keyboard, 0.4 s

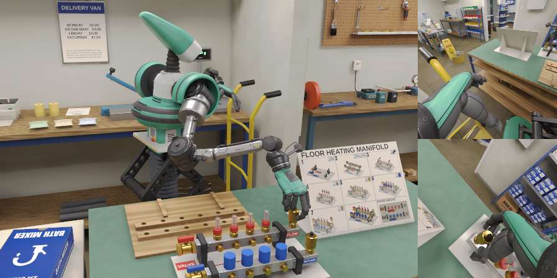R 271 589 1071, -2 100 0, 55 1 -83, 43, tips 14 17 124, 24 75 125, 6 75 125, -10 41 60, -22 40 55. L 89 461 1903, -12 84 -52, -96 3 28, 96, tips 15 12 123, 21 -106 124, 4 -106 125, -13 -107 122, -28 -104 102. Base. Camera 724, 0 31 95, 100 -1 0

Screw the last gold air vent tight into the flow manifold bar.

R> a1 f1 w1 q48 x2 thumb 1 1 1 ring 0 -1 5 little 0 -1 5
